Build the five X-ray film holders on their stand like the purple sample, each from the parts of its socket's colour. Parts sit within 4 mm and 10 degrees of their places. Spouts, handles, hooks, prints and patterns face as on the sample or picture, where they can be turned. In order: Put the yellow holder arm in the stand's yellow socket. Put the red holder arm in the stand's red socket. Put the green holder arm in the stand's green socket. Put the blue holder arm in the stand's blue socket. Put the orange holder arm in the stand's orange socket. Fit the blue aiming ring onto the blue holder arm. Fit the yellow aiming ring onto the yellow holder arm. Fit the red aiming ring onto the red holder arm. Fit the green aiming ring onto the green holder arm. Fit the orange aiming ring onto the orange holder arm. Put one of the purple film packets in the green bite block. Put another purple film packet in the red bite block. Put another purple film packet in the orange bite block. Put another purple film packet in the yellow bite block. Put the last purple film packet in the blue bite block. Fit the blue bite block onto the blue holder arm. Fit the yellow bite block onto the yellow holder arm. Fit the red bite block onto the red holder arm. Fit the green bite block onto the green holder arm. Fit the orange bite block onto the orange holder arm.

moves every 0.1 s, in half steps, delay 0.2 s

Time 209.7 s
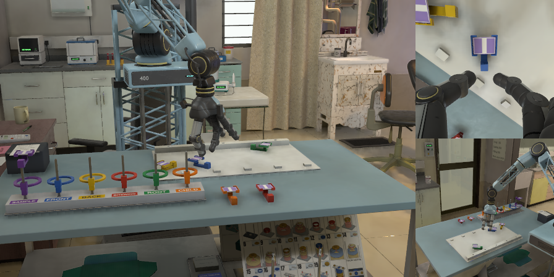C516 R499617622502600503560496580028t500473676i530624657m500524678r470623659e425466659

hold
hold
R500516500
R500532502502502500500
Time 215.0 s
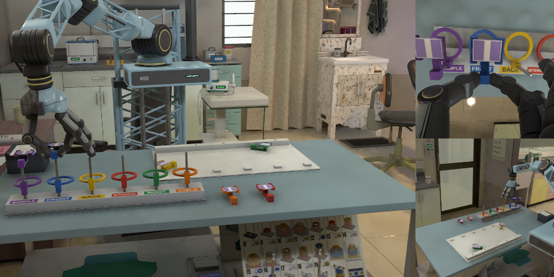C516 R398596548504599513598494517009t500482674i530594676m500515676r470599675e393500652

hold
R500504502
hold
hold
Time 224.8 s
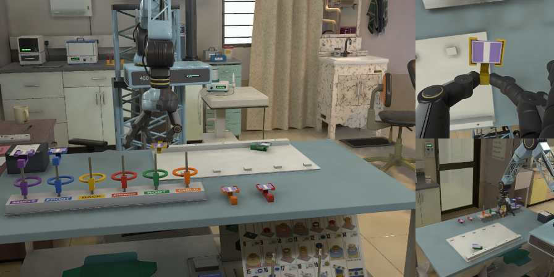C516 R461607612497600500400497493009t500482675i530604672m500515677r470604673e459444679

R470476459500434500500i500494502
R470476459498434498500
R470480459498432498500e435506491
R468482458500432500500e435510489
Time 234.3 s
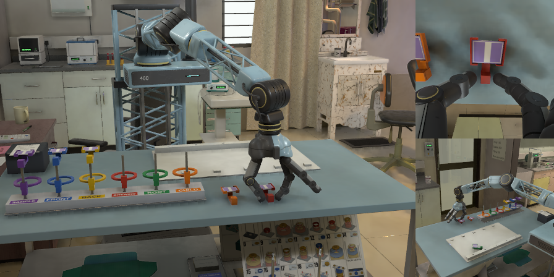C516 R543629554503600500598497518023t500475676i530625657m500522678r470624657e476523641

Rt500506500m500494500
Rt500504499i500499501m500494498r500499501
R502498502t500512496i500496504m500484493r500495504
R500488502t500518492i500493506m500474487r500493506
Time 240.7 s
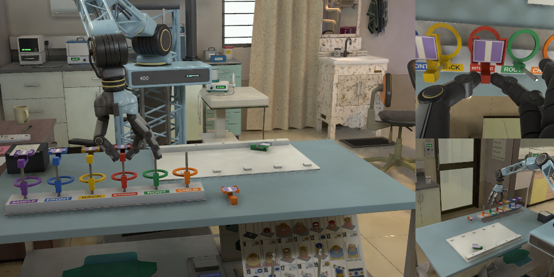C516 R441599556504600505598495517014t500481675i530595677m500518678r470595676e404486653

R500480502t500492500i500515491m500507500r500515492
R502466504500502500500i500517491r500517491
R509456509500506500500t500496500i500517490m500503500r500516490
R531450530500518500500t500498501i500515489r500515489
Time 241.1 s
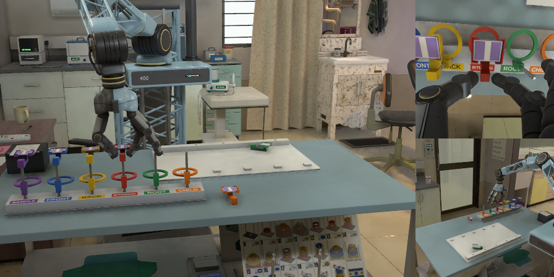C516 R441597556504600505598495517023t500476675i530602673m500523678r470603673e404485654

R554456554500530500500i500512491r500513490
R573468572500538500500i500510492r500510492
R580482583500544500500i500506495e528428539
R583494585500546500500r500502498
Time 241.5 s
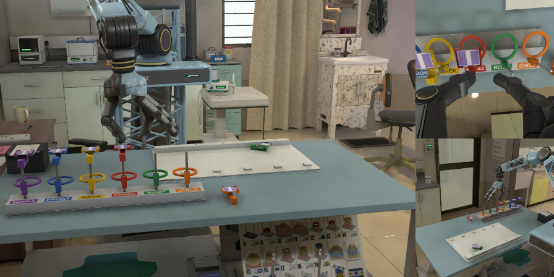C516 R449587564505600504600495502028t500473676i530621660m500525678r470621660e406475659

R585500586500546500500
R585504586500546500500r500501499
R585508586500546500500
R583510585500546500500
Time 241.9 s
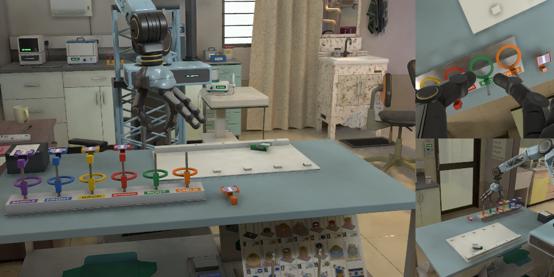C516 R466587581505600501595496469028t500473676i530624657m500525678r470624657e414460667

R585512584502546500500e559460527
R584514583502546500500
R582518583500546500500
R583520585500546500500
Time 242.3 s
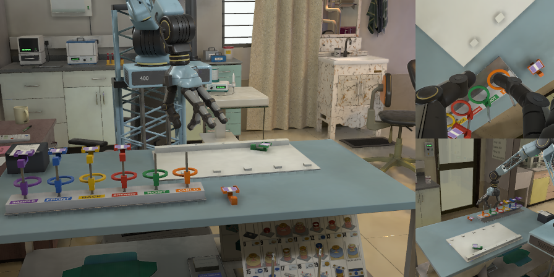C516 R484589599504600499579496439028t500473676i530624657m500524678r470624657e428449673

R585520586500546500500
R584520583502546500500
R582522583502546500500
R582524581500544500500
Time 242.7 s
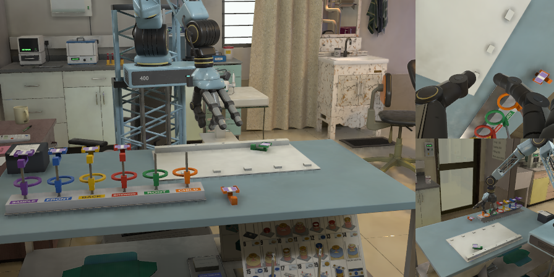C516 R501593616504600497554496416028t500473676i530624657m500524678r470624657e444442679

R580524581500542500500
R578524581502542500500e578496524
R574524576502542502500e578500524
R574528576500542502500e580504527
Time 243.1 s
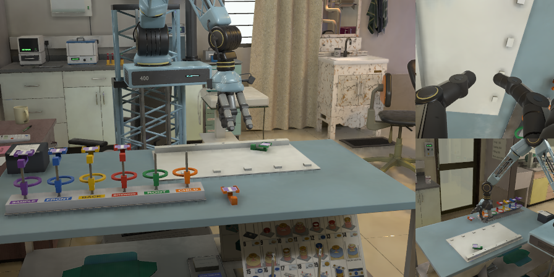C516 R518598633502600497525496403028t500473676i530625657m500524678r470625657e462440685

R576528575500542500500e581506531
R574530576500540500500
R572532574502540500500
R572534574502540500500
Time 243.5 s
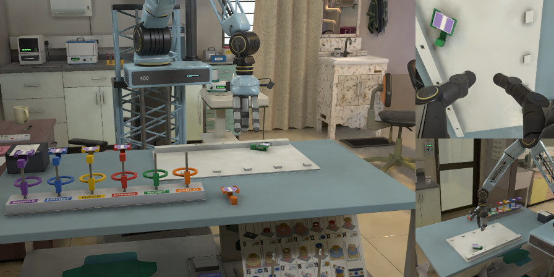C516 R534604649501600497494497400028t500473676i530625657m500524678r470625657e479440691

R571536570500538500500
R560538563500532500500
R543536545500524500500
R523528525500514500500
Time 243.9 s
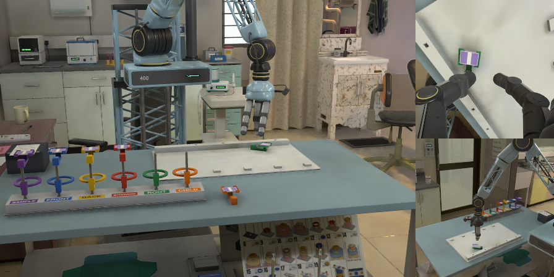C516 R550612666499600497464497407028t500473676i530624657m500524678r470625657e500445700

R509512509
hold
hold
R500504500t500497500m500503500
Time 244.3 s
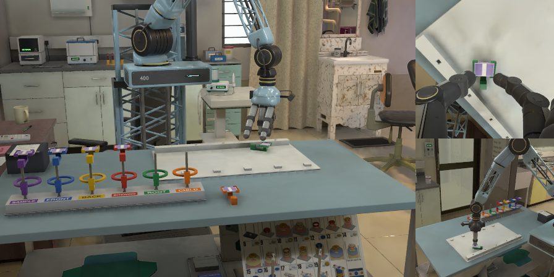C516 R553616669499600497458497409028t500473676i530625657m500524678r470625657e505447702

R500508500t500493500m500507500
R500514500t500490500m500510500
R498516500t500489500m500511500
R498520500t500491500m500509500
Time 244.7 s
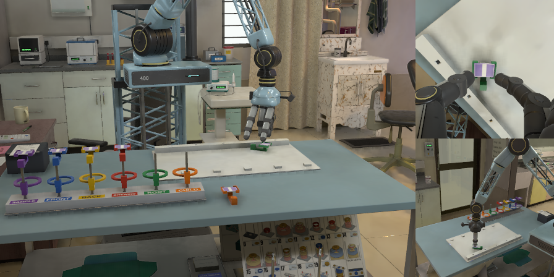C516 R553617669499600497458497409036t500469676i530625657m500528678r470625657e506447701

R500520500
R500520502
R500518502
R500514500
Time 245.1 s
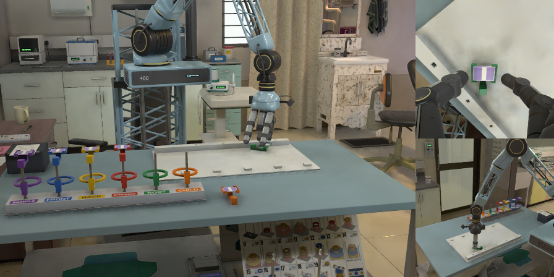C516 R553621669499600497458497409055t500460676i530625657m500538678r470625657e508450700

R500512498
R498510500
R498510500
R498508500
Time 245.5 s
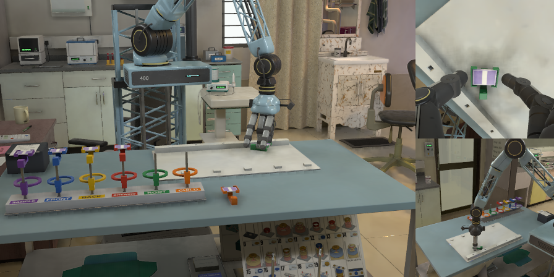C516 R553624669499600497458497409056t500459676i530624657m500539678r470625657e510452699

hold
R500502500
hold
hold
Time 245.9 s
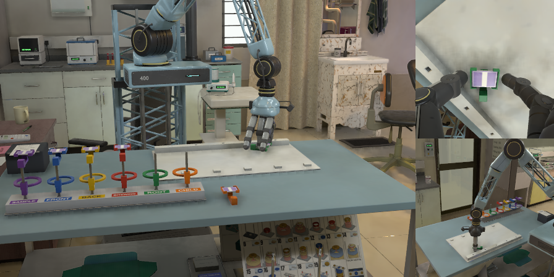C516 R553626669499600497458497409056t500459676i530625657m500539678r470625657e511453699

hold
Rt500504500m500497500
R500502500t500507500m500493500
Rt500511500m500490500
Rt500511500m500489500
Rt500503499i500499501m500497499r500499501
R498498500t500505498i500494505m500491497r500495505
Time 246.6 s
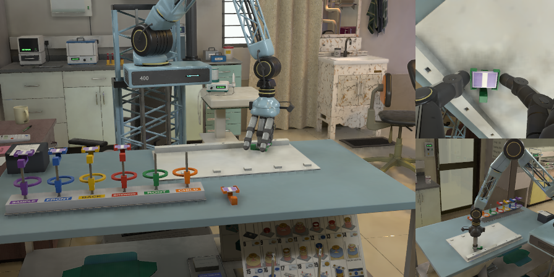C516 R553626669499600497458497409044t500466676i530625657m500533678r470625657e511453699

R498492500t500508497i500493506m500485495r500493506
R498486496i500492506r500493506
R500486484t500510497i500492506m500485496r500492506
R499492470i500492506r500492506
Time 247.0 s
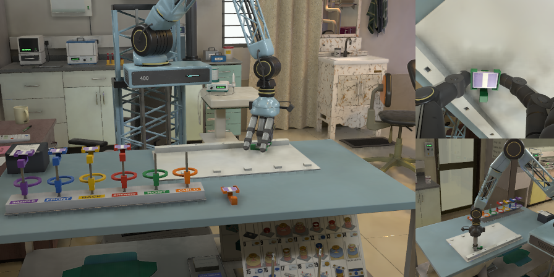C516 R553626669499600497458497409042t500466676i530620661m500532677r470621660e511453699

R498502462i500492505r500492506e485510470
R498508464i500492505r500492505e487514468
R499510476i500492505r500492505e496514479
R499512488i500492505r500493504e503512490
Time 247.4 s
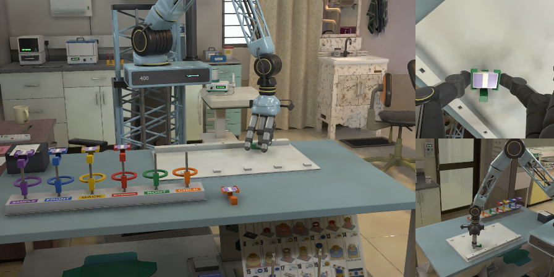C516 R553624663499600497458497409042t500467676i530611668m500532677r470612667e508453696

R500508498i500492505r500493504e504508496
Ri500493504r500494503e502502498
R500500500
Rr500496502
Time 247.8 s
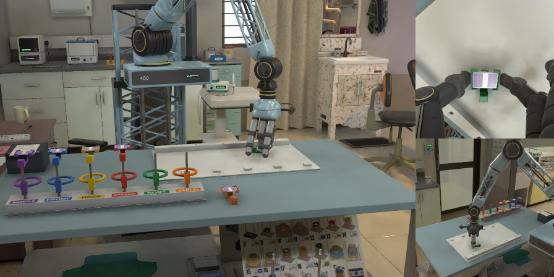C516 R553626660499600497458497409042t500467676i530602673m500532677r470603673e508456693

Rr500496502
hold
Rt500505499m500492499r500499500
R500498500t500499500m500499500r500502499
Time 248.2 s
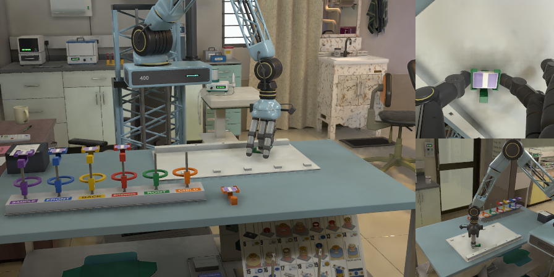C516 R553626660499600497458497409042t500467676i530597676m500532677r470597675e508456693

Rm500501500
Rt500499500
R498498500t500499500m500501500
Rt500499500
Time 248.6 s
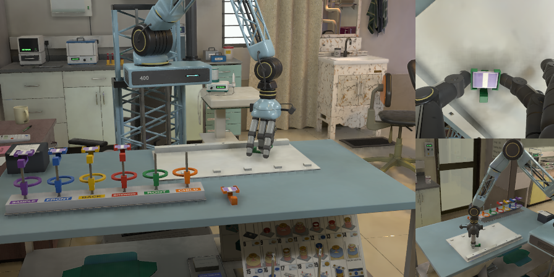C516 R553626660499600497458497409044t500466676i530597676m500533678r470598675e508455693

R498494502t500494500i500502499m500505500r500502499
R498490502t500493500i500514492m500505500r500514492
R492484503t500495500i500520487r500516490
R483480506t500497500i500520487r500519487
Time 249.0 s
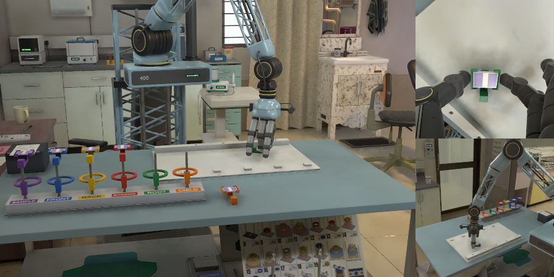C516 R553626660499600497458497409047t500464676i530598676m500535678r470599675e507455693

R472476513i500513490r500513490
R462474518i500509493r500510492
R458478520500502500500i500506495r500506495
R462482516
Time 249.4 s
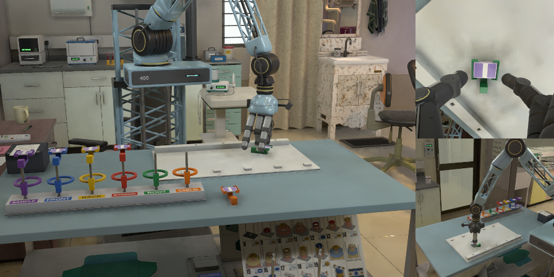C516 R549621662499600497458497409056t500459676i530620661m500539678r470620661e503449696

R475490511
Rr500501499
hold
hold
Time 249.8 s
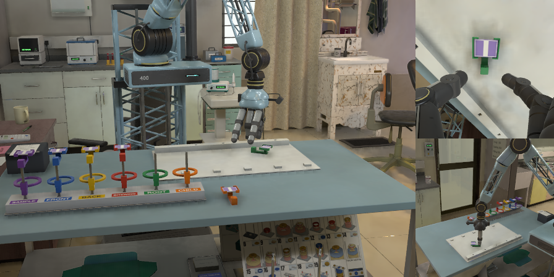C516 R542618665499600497457497410057t500459676i530625657m500539678r470624658e500446698

R500508500t500503500m500497500
R500520500502500500500t500507500m500493500
R500532498t500510500m500490500
R500536498t500512500m500489500
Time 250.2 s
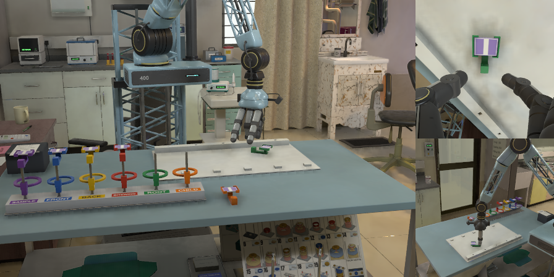C516 R542618665499600497457497410056t500459676i530625657m500539678r470625657e500446697

R500532500t500502500m500497500
R500526500t500505499i500498502m500492498r500496504
R500518500t500501500i500500499m500498500r500501500
R500512500t500501500m500500501
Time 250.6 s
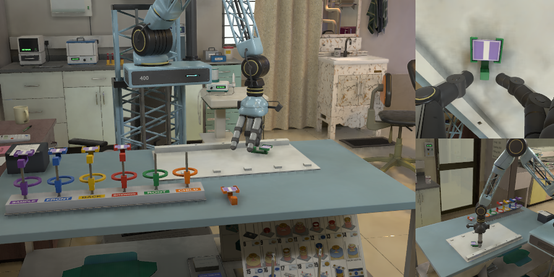C516 R542625665499600498457498410035t500470676i530625657m500528678r470625657e504451694

R500506502t500503499i500500499m500496499r500500499
Rt500500501i500503497m500500501r500501499
R498502500500500502500t500499500m500499500r500501499
Rt500503500i500504496m500495499r500502498
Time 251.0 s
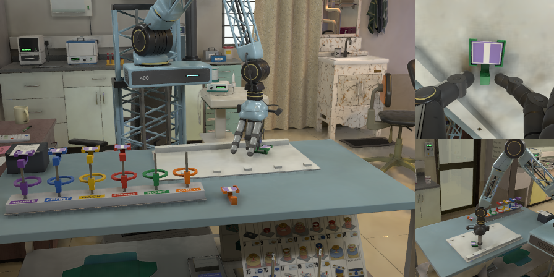C516 R542628665499600498457498410032t500471675i530620661m500526678r470624658e505453693

Rt500507498i500499500m500488496r500498502
Rt500512497i500496503m500483494r500494505
Rt500518494i500496503m500476490r500493506
R500502500t500520492i500497502m500474488r500492506
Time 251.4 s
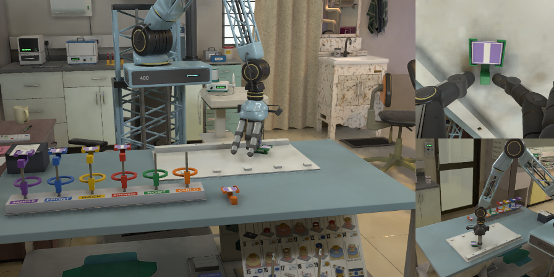C516 R542628665498600498457498410025t500472675i530618663m500521676r470621661e505453693

Rt500518493i500498502r500493505
Rt500519493i500499501m500475489r500495504
Rm500475488
Ri500499501
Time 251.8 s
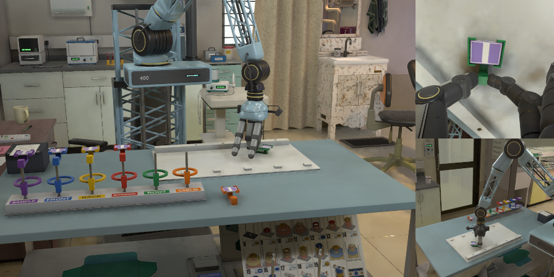C516 R542628665498600498457497410010t500479673i530609670m500512674r470610669e506453693

R498492498m500474487r500499500
R496482496500498500500
R489474487500492500500r500498501
R479468474500484500500t500519492r500495503
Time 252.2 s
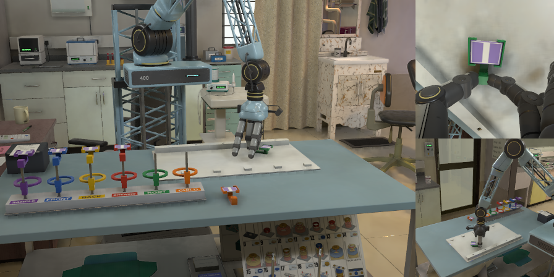C516 R542628665498600498457497410010t500480674i530608670m500513674r470608670e505453693

R463462452500472498500r500494503
R451458434500462498500
R442460423500456500500r500496502
R440462421500454500500r500496502
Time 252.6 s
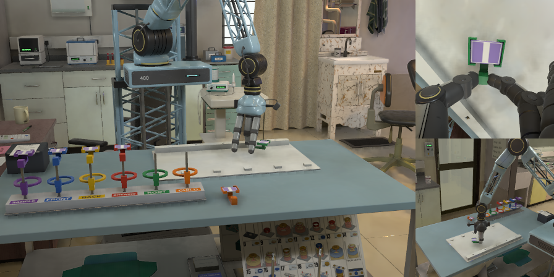C516 R536620657499600497472497404009t500480674i530608670m500513675r470602673e493448690

R440464421500452500500
R438466419500452498500e404498459
R438468419500454498500r500497501e404502461
R439468417500452500500e405506464
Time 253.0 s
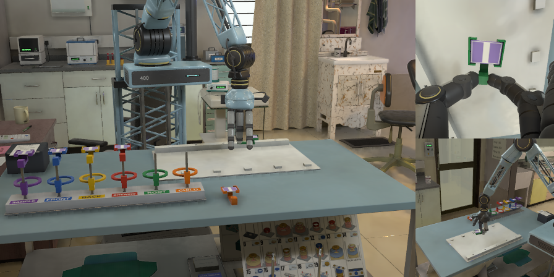C516 R526613643500600497501497400009t500480674i530608670m500513675r470598675e479446684

R437468415500450500500
R435470413500450498500
R433470412500450498500
R433470412500448500500
